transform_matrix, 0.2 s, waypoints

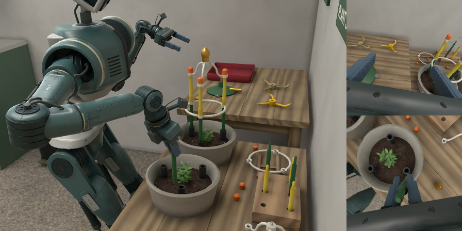R 353 -275 252, 27 29 -92, 74 -67 1, 13. L 320 401 416, 91 -23 -35, -28 -96 -9, 110. Base. Camera 472 -1146 776, -12 90 -42, 99 12 -4
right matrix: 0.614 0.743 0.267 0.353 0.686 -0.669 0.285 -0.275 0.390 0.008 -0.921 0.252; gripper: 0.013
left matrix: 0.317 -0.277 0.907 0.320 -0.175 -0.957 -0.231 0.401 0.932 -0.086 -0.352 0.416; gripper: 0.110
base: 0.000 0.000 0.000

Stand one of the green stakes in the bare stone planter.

right matrix: 0.614 0.743 0.267 0.356 0.686 -0.669 0.285 -0.272 0.391 0.008 -0.920 0.250; gripper: 0.000
